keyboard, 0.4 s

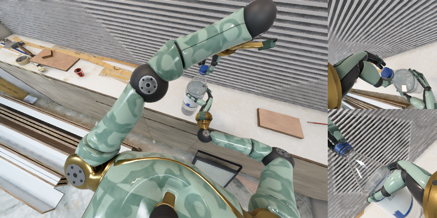R 149 394 316, -50 -1 86, 86 0 50, 80, tips 13 -7 104, 19 86 105, 5 85 106. L 146 267 323, 0 100 0, 24 0 -97, 38, tips 13 -14 104, 20 -65 105, 6 -64 105. Camera 1485, 0 87 49, 100 0 0

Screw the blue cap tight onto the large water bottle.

R> x15 L> a1 f2 x13 thumb 0 -8 0 index 0 9 0 middle 0 8 0
